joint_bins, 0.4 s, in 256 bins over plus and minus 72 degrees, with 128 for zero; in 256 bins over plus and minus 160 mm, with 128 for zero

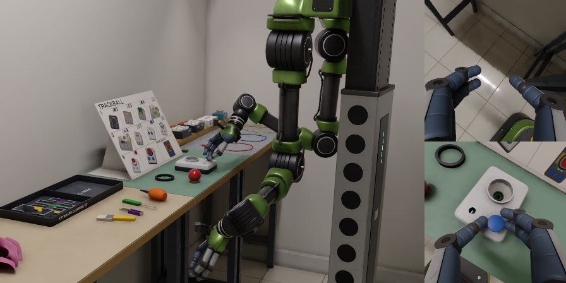R joints -25 -5 125 39 -94 68, 451 35 858, 57 30 -76, 65 -74 19, 21, tips 0 -20 145, 12 16 146, -12 20 147. L joints 92 -11 96 49 -101 28, 211 553 659, 44 37 -82, 64 -77 0, 44, tips 0 31 145, 12 -30 147, -12 -30 146. Torso joints 540. Base. Camera -529 1839 1379, 46 -86 -22, -88 -48 2

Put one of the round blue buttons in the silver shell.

128 128 128 128 128 128 40 128 127 128 128 128 128 128 130 129 128 128 128 128 128 128 90 128 128 128 128 128 128 128 128 128 128 128 128 128
